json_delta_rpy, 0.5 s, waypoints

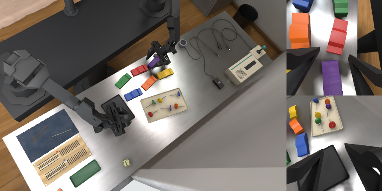R 541 -200 106, 26 64 -73, 93 -37 1, 42. L 376 121 58, -12 -51 -85, -97 24 0, 56. Camera 662 -415 1057, -15 34 -93, 67 73 16

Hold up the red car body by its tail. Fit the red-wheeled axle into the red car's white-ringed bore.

{"right": {"position": {"x": 51.9, "y": 101.7, "z": -37.1}, "rotation": {"roll": 1.9, "pitch": -0.3, "yaw": 11.8}}, "left": {"position": {"x": 0.0, "y": -0.1, "z": 0.0}}}
